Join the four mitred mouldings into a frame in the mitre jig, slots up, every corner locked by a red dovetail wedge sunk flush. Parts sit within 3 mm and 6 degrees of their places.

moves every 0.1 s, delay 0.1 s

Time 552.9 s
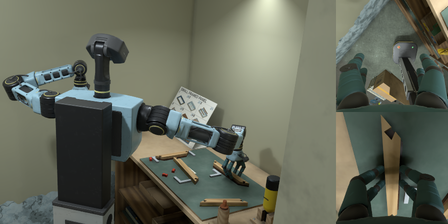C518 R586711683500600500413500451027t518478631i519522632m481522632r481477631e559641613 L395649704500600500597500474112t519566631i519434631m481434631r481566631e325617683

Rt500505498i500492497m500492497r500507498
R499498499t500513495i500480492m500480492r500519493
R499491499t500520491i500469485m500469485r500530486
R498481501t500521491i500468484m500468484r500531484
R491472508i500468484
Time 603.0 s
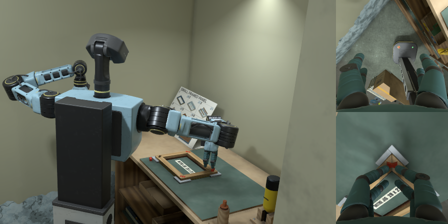C518 R557704693500600500471500404008t519489631i519513631m481512631r481486631e559636617 L395649704500600500597500474112t519566631i519434631m481434631r481566631e325617683

Rt500505500i500495500m500495500r500504500
Rt500505500i500495500m500495500r500504500
R499501500i500495500m500495500r500504500
R499504500m500497500r500504501
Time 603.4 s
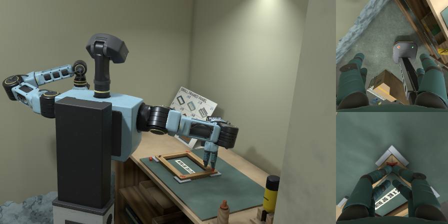C518 R557705693500600500471500404000t519494631i519508632m481506631r481490631e559636617 L395649704500600500597500474112t519566631i519434631m481434631r481566631e325617683

R499507499r500504501
R499511499i500496498m500497499r500501499
R499514499t500507497i500490496m500490496r500507496
R500519499t500513494i500481490m500482490r500516491
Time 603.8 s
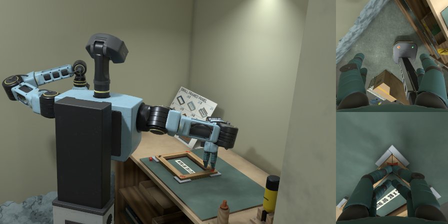C518 R557706693501600500470501404000t519494631i519507631m481506632r481492632e559637618 L394649704500600500597500474112t519566631i519434631m481434631r481566631e325617683

R500522499t500517491i500475486m500476485r500524487
R501522499
R502520498r500523487
R501516498
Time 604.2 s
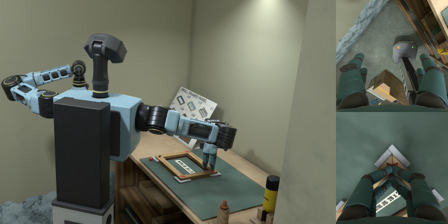C518 R557708693502600500471501404000t519496630i519506630m481503631r481493631e559638619 L394649704500600500597500474112t519566631i519434631m481434631r481566631e325617683

R501515498
hold
hold
R501508498t500511494i500480490m500482489r500518490
R501501498t500493500i500501498m500502498r500499498
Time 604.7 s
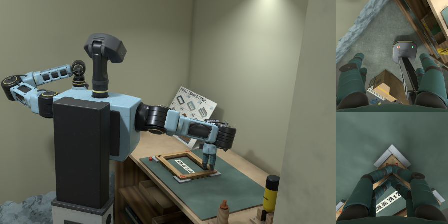C518 R557708693503600500471501404000t519496630i519505630m481503631r481493631e559638619 L394649704500600500597500474112t519566631i519434631m481434631r481566631e325617684

R501491499t500473502i500525502m500527501r500476501
R497481501t500468501i500534501m500535500r500468500
R478476508501497502500t500470500
R456477515500494501500t500487499r500485499
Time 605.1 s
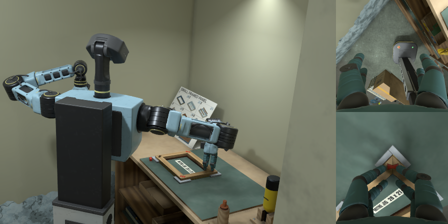C518 R557705694501600500471500404043t519469632i519528632m481528632r481471632e559637618 L395649705500600500597500474112t519566631i519434631m481434631r481566631e325617683

R437485524500491500500r500494500
R428493529500490500500
R424498532500489500500
R423499532500488501500
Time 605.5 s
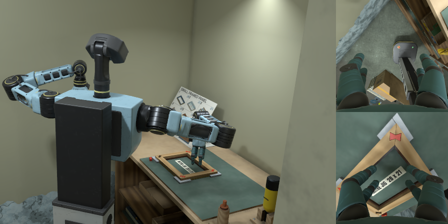C518 R536701701501600500480500402062t519461631i519539631m481539631r481461631e556641629 L395649704500600500597500474112t519566631i519434631m481434631r481566631e325617683

R422499531500488501500
R422499530501489500500
R422500530501489500500
R423500530501489500500
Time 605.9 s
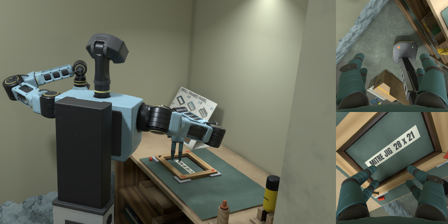C518 R510701710500600500494500400062t519461631i519539631m481539631r481461631e545647646 L395649704500600500597500474112t519566631i519434631m481434631r481566631e325617683

R427499529500489501500
R434500527501490501500
R447507520501492501500
R462514514501494500500
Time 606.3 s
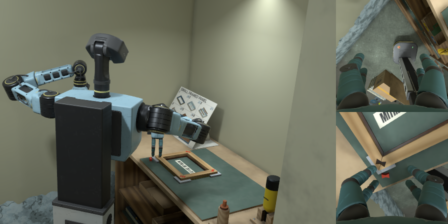C518 R485701719500600499506499400062t519461631i519539631m481539631r481461631e531649660 L394649705500600500597500474112t519566631i519434631m481434631r481566631e325617683

R479518507
R492517503
R499511500
hold
